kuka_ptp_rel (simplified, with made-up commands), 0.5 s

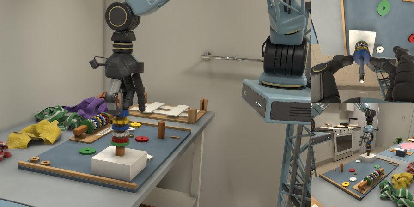R joints -69 42 -61 112 46 54 92, 608 234 980, 0 -1 -100, -30 -95 1, 41, tips 0 -35 158, 30 95 176, 0 30 160, -30 95 176. Torso joints 508. Camera 495 1294 1243, 1 -98 -22, -100 -2 4

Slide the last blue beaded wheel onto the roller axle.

PTP_REL {A1 0.10, A2 0.15, A3 0.13, A4 -0.09, A5 0.11, A6 -0.03, A7 -0.01}
GRIP(26.4)
SET_thumb({thumb_x 0.0, thumb_y -2.9, thumb_z 0.8})
SET_middle({middle_x 0.0, middle_y 4.4, middle_z 1.2})
